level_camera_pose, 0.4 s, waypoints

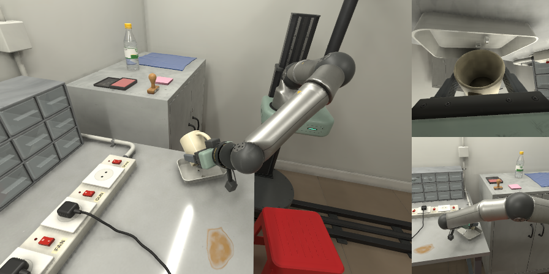R 5 418 545, -51 51 70, -81 1 -59, 79. Camera 482, 4 55 84, 100 -7 0
R501605386449551570419501441079

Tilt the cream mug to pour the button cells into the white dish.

R501604386449550570419501441069
